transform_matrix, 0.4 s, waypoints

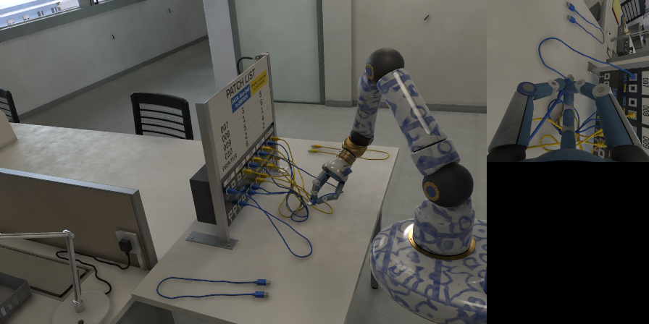R 436 -142 132, 45 65 -61, 88 -25 40, 5, tips 0 -13 144, 3 2 140, -12 8 145. Base. Camera 69 1019 938, 41 -78 -47, -91 -41 -12
matrix: -0.107 0.885 0.453 0.436 0.719 -0.245 0.650 -0.142 0.686 0.396 -0.610 0.132; gripper: 0.005; thumb: 0.000 -0.013 0.144; index: 0.003 0.002 0.140; middle: -0.012 0.008 0.145
base: 0.000 0.000 0.000

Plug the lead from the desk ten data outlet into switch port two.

matrix: 0.246 0.650 0.719 0.502 0.675 -0.647 0.354 -0.113 0.695 0.399 -0.598 0.154; gripper: 0.002; thumb: -0.001 0.007 0.132; index: -0.003 -0.002 0.136; middle: 0.009 -0.015 0.124
